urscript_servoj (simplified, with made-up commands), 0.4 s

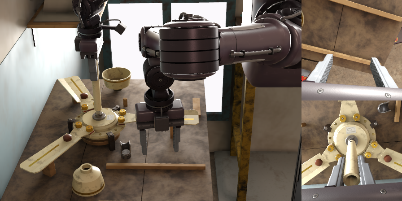R joints 114 17 -120 83 -71 25 154, 543 -94 210, 0 0 -100, 0 100 0, 22. L joints 112 47 -121 132 -69 1 -88, 346 170 143, 1 -1 -100, -98 -18 0, 67. Torso joints 755. Base. Camera 290 1168 861, 6 -86 -50, -100 -6 -3
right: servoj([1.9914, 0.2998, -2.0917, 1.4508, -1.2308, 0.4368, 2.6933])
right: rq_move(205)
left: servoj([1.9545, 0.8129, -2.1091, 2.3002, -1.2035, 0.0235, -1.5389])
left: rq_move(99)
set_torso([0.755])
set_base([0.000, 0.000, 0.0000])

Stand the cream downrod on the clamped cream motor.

right: servoj([1.9914, 0.2996, -2.0885, 1.4513, -1.2350, 0.4364, 2.6931])
right: rq_move(231)
left: servoj([1.9560, 0.8133, -2.1083, 2.3019, -1.2046, 0.0247, -1.5376])
set_base([0.000, 0.000, 0.0004])
